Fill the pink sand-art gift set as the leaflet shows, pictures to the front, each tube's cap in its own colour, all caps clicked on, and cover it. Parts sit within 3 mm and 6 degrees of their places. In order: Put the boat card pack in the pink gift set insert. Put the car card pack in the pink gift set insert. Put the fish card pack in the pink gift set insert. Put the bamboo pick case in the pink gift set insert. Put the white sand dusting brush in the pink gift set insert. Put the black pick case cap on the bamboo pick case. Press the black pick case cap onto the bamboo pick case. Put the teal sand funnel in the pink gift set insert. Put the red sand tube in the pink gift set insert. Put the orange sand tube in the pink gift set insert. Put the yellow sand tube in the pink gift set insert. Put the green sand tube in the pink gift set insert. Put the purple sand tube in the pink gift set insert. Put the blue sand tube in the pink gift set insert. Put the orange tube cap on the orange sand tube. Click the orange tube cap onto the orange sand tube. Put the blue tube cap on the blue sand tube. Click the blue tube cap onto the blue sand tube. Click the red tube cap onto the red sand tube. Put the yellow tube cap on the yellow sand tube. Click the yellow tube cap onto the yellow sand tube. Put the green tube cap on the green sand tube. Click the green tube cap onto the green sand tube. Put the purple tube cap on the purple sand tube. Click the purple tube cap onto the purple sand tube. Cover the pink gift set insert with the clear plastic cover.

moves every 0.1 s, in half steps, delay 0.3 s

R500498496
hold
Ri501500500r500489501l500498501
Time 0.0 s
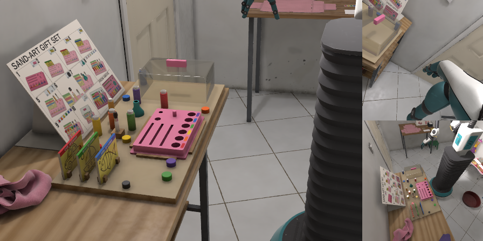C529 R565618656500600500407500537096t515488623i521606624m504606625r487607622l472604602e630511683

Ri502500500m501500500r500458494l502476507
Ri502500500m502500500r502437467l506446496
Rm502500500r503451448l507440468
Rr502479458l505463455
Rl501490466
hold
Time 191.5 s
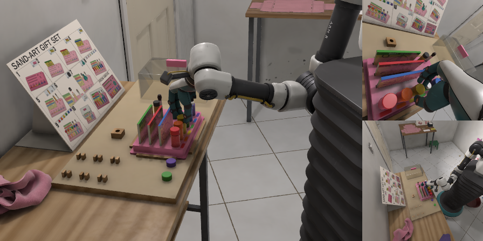C529 R491651534499600501451499587027t515525624i524567625m506567625r490543556l478542551e579630517

Rt500504500i500495500m500495500
R500500498t500505500i500495500m500495500
R500502498t500505500i500495500m500495500
R500508498t500505500i500495500m500495500
R502514498t500505500i500494500m500495500
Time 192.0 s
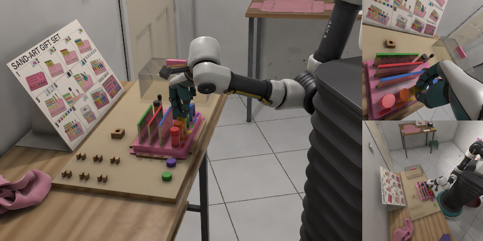C529 R491647533500600500451500587009t515535624i524558626m506558625r490540566l479539560e577630517

R504524498t500502499i500498499m500499499
R504530498t500505498i499497498m500499499l500500499
R502518496t500501499i499501499m500502500
R502502498t500495500i500506500m500507501
R500492500t500490501i501510501m500510501
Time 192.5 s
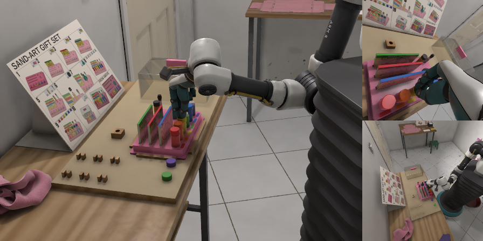C529 R491648533499600501451499587000t515539624i524553626m506552625r490540566l479539560e577630517

R500486498t500489501i501511501m500509501
R502486496m500506500
Rt500498500i500502500m500502500
hold
hold
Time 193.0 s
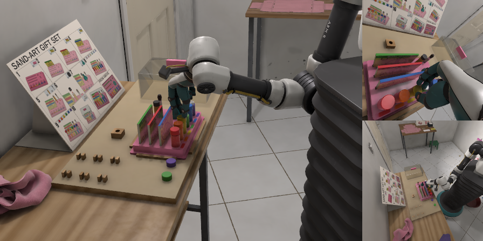C529 R491647534500600500451500587014t515533624i524561625m506561625r490540566l478539559e577630517

Rm500499500
R498490494500496500500m500500499
R496480486500492500500m500501500
R495474474500484502500m500501500
R493476464500472502500
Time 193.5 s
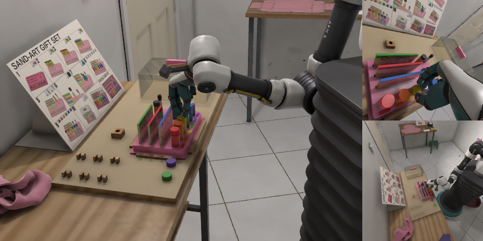C529 R491646533500600500451500587018t515531624i524563625m506563625r490540566l478539559e577630517

R493484458500464500500
R491488456500458500500
R491492458500458500500
R491494458500458500500
R491496458500460500500t500490500i500509500m500509500
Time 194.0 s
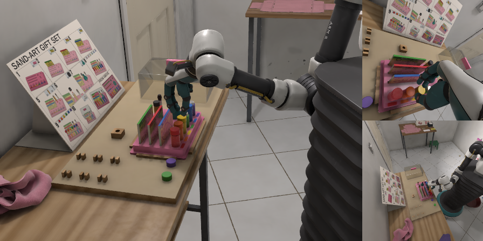C529 R489642526500600500434500575018t515531624i524563625m506564625r490540566l478539559e577629512

R491498458500460502500
R491498458500460502500
R493500456500458500500
R491502458500458500500
R491502458498458500500
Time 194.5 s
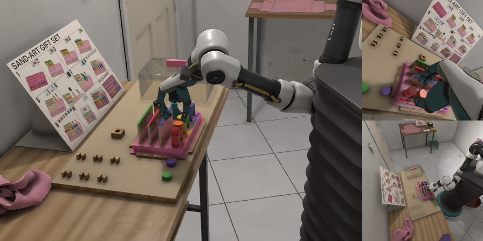C529 R487641516500600500412500547034t515522624i524571626m506572625r490540566l478539559e579629507

R491504458498460500500
R491504458500458500500
R491506458500460500500
R491506458500460500500
R491510460498460502500
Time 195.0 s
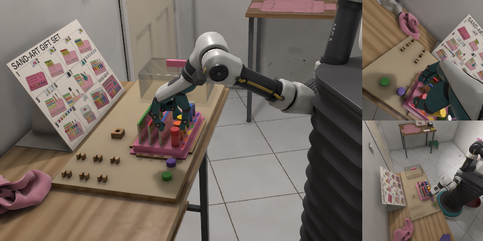C529 R484642506500600500401500516037t515521624i524572625m506573625r490540566l478539559e579629505

R493512460498458502500
R493514462500458500500
R493516462500458500500
R493520464500460500500
R493524466498460500500
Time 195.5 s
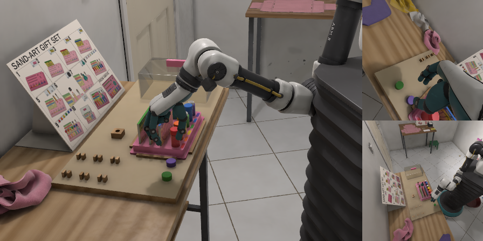C529 R482646496500600500403500477037t515521624i524572625m506573625r490540566l478539559e578629505

R495528472498466500500
R496532482500476500500
R500526488500486500500
R500512494
hold
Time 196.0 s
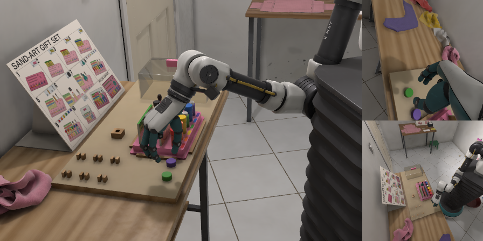C529 R480652488500600500415500447037t515521624i524572625m506573625r490540566l478539559e574628506

hold
hold
R504510500
R504522502
R504538502
R504544502500500502500t500501500i500499500
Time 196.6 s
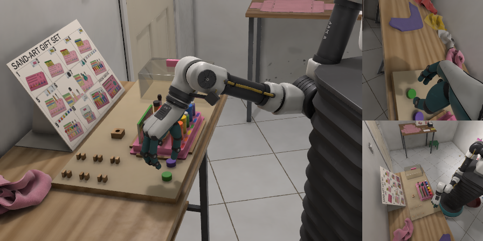C529 R479655487500600499417500444037t515521624i524572625m506573625r490540566l478539559e574628507

R504542500t501505499i499497499m500498499r500500499
R502530498t500505500i500495500m500496500r500501500
R500516498i500495500m500496500r500500501
Rt500503501m500496501r500500501
Rt500503500i500495500m500496500
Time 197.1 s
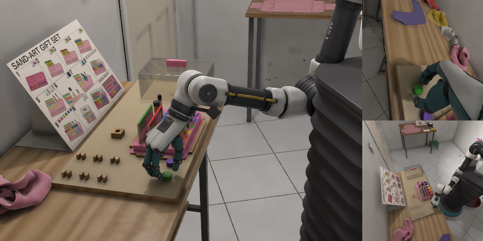C529 R480665488500600499417499444033t515523624i524570625m506572625r490540565l478539559e576629509

Rt500504500i500495500m500495500
R502496498502502500500t500505500i500495500m500495500
Rt500499500i499500500m500495500
R502498498500500500500t500502500i499498500m500499500
Rt501508498i499496499m500498499r500500499
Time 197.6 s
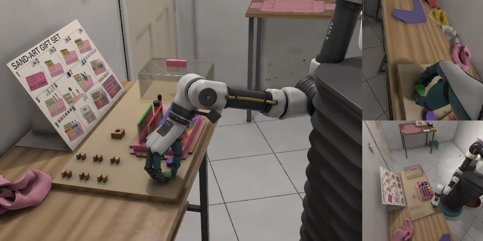C529 R480666488500600499417499444022t515527624i524564626m506565625r490540566l478539559e577629509

Rt501514496i500494498m500497498r500500497l501501498
Rt501515496i499493498m500495498
Rr500500497l501501497
R502494498i499492498m500493498r500500497
R502480500500504500500r500500497l500500498
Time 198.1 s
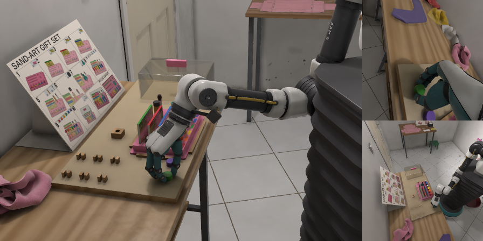C529 R480666487500600500417499444020t515529624i524563626m506563625r490540565l479539559e577629509

R502462504500508500500r500500497l500500498
R504446514500520500500
R507438522500530500500r500501497l500501498
R511442532500538500500
R511448538500538500500
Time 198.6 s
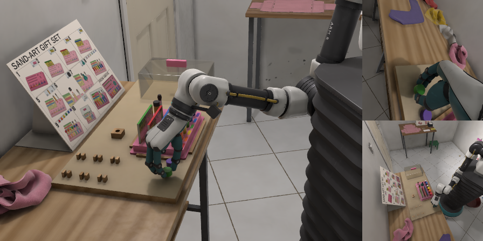C529 R480662488500600500415499447019t515529624i524562626m507563626r490540560l479540554e577629508

R513456544502540500500t502514496r500501498l500501498
R513460548502540500500
R515466550502540500500
R515468552500540500500m499494497r499501499
R515472554500540500500
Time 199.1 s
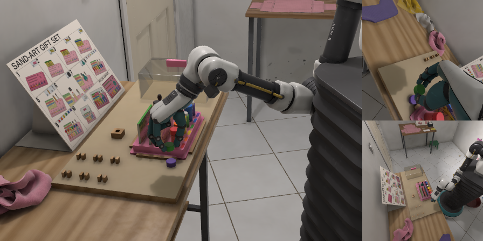C529 R482649498499600500403499477019t515529624i524562626m507563626r490541557l478542552e579630508

R513474556502540500500
R515478558502540500500
R515480558502540500500
R517484558500540500500
R517486558500540500500
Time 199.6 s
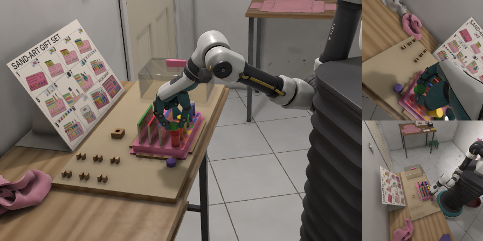C529 R486643512499600500401499512019t515529624i524562626m506563625r490542556l478542551e581630513

R517490558502540500500
R515494558502540500500
R515498558502540500500
R515504558500538500500
R515516556500536500500
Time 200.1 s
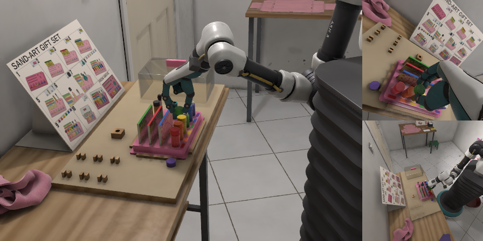C529 R490640527499600501411499545019t515529624i524562626m506563625r489542556l478542551e582630522

R515526550500532500500
R509532534502522500500
R506532516502510500500
R502522502
R500508498
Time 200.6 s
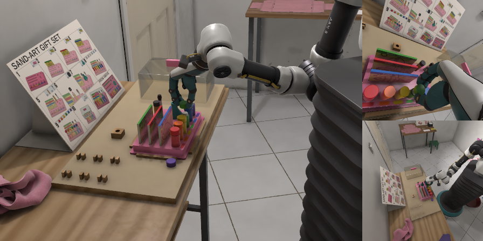C529 R493644541499600501429499570019t515529624i524562626m506563625r489542556l478542551e583629534

hold
Ri498492497r500501500
hold
R500502498
R500510496
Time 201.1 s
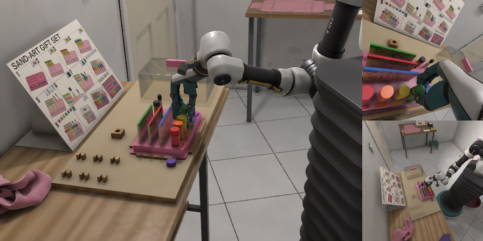C529 R493648543499600501430498572019t515529624i524562626m506563625r490542556l478542551e585629536

R500514496
R500512498
R500508498t500507498i499496499m500497499
Rt499500500i500499500m500499500
Rt500498500i500502500m500502500
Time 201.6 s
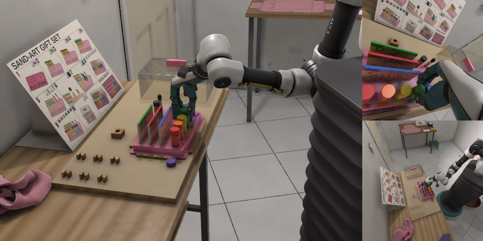C529 R493650542499600501430498572019t515529624i524562625m506563625r490543556l478542551e586629535

Rt500496500i500504500m500504500
R502492498i500504500m500504500
R504474496498500498500i500504500m500503500
R504468496t500506500i500495500m501496500r500497510l501497509
R502476496498500498500i500495500
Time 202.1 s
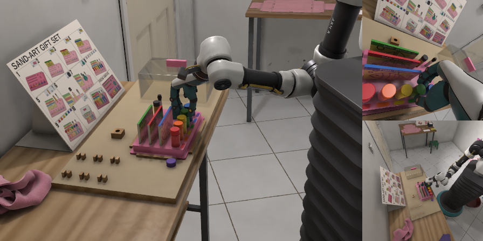C529 R493651542499600501430498572024t515526624i524564625m506565625r490543556l478542551e586629535

Rt500506500i500494500
Rt500505500i500494500m500495500
R500500498t500504500i500494500m500495500
R500502498t500505500i500494500m500495500
R500506498t500505500i500494500m500495500
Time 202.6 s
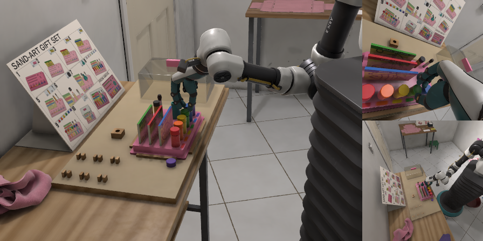C529 R494647542500600500430500572016t515531624i524561626m507562625r490540566l479539560e585629536

R500510498t500505500i500494500m500495500
R502520496t500505500m500495500
R502530496t500502500m500498500
R502524496t500502499i500501500
R504508496t500499499i501506501m500505501
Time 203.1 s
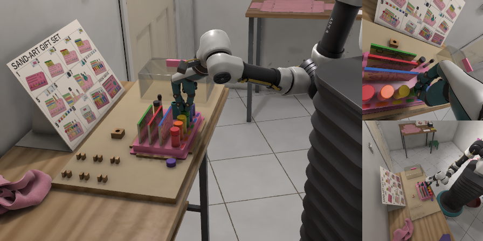C529 R493648542499600500430499572002t515537625i524553626m507555625r490540566l479539560e585629536

R502498496t500495499i500508499m500509500
R502490496t500494500i500510500m500509500
R502486496t500495500i500511500
Ri500506500
Ri500502500
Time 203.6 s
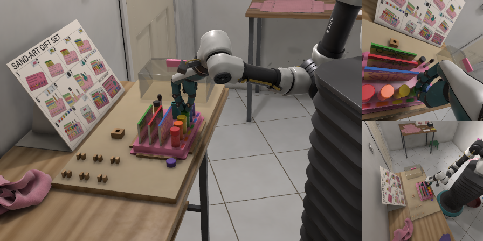C529 R493648542500600500430500572008t515534624i524556625m507559625r490540566l479539560e585629536

Ri500499500
hold
R498496496
R494488486500496500500
R493480472500490500500
R489476458500478500500
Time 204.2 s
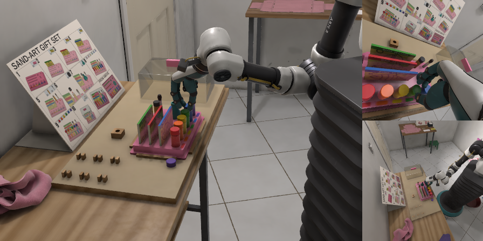C529 R494646542500600500430500572017t515531624i524563626m507563625r490540566l479539560e584629536

R487476448500468500500
R485480444500462500500
R483484442500460500500
R483488440500460500500
R483492438500460502500t500494500i500506500m500506500
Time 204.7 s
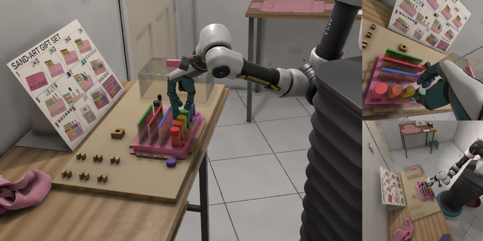C529 R491643535500600500421500562017t515531624i524563626m507563625r490540566l479539560e582630529

R485496440500460500500t500490500i500510500m500510500
R485500440500460500500
R483506440500458500500
R485512442500458502500
R485520444500460502500
